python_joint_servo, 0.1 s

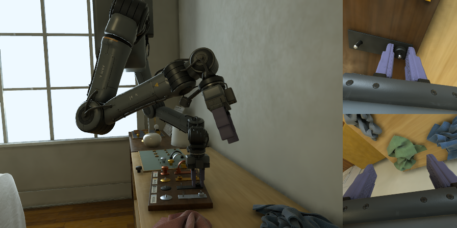R joints -24 5 30 139 -1 -99 0, 285 -480 327, 21 -39 -90, 42 86 -27, 94. L joints 11 5 -53 76 -47 -74 9, 290 -29 42, 0 0 -100, 100 0 0, 25. Torso joints 603. Base. Camera 77 -1115 448, 10 99 -9, 99 -10 -3
right.servo_j([-0.418, 0.083, 0.527, 2.422, -0.014, -1.724, 0.006])
right.gripper.move(0.094)
left.servo_j([0.191, 0.084, -0.928, 1.328, -0.826, -1.292, 0.154])
left.gripper.move(0.025)
torso.move(0.603)
base.move(0.000, 0.000, 0.000)

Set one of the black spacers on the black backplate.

left.gripper.move(0.034)
